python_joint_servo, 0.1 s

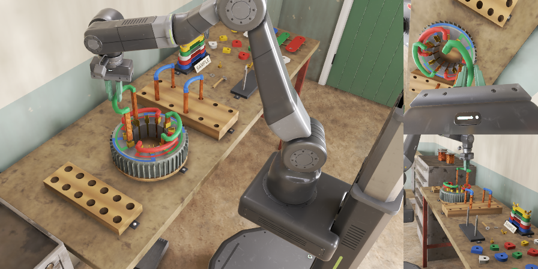R joints -23 36 67 0 75 -97, 601 161 232, 2 2 -100, 86 50 3, 15. Torso joints 431. Base. Camera -65 776 891, 37 -64 -67, -84 -54 5
arm.servo_j([-0.403, 0.632, 1.170, 0.007, 1.309, -1.698])
arm.gripper.move(0.015)
torso.move(0.431)
base.move(0.000, 0.000, 0.000)

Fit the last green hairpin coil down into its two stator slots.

arm.servo_j([-0.403, 0.636, 1.170, 0.007, 1.308, -1.698])
arm.gripper.move(0.000)
